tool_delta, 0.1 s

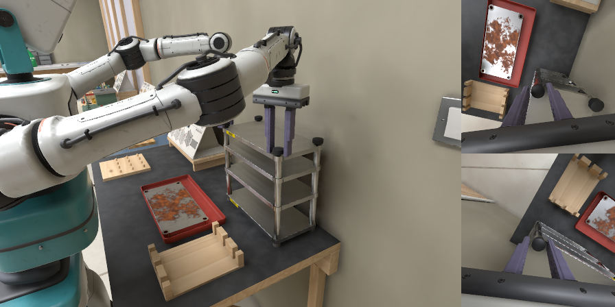R 112 269 662, 0 100 -1, -77 0 63, 39. L -30 268 928, 0 100 0, 63 0 78, 39. Base. Camera 582, -2 38 92, 100 5 0

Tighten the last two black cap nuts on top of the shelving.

R500500500500500500461 L500500500500500500461 B500500500
